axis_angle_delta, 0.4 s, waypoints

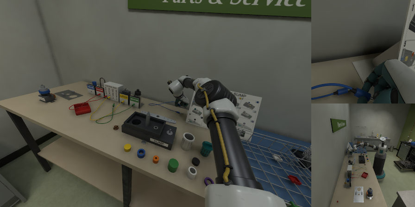R 518 -714 87, 19 -14 -97, -34 -94 7, 0, tips 19 36 105, 19 58 107, 7 45 63, -10 43 56, -22 41 51. Base. Head -43 20. Camera 156 -70 464, 61 -64 -47, -67 -73 12

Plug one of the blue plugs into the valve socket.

position: -0.1 -0.8 14.1; rotation: -0.40 -0.46 -0.80 27.1; gripper: 0.0; thumb: 0.2 2.1 -1.5; index: 0.5 -2.3 -1.6; middle: 0.0 0.0 0.1; ring: 0.0 0.0 0.0; little: 0.1 0.0 0.0
base: 0.0 0.0 0.0
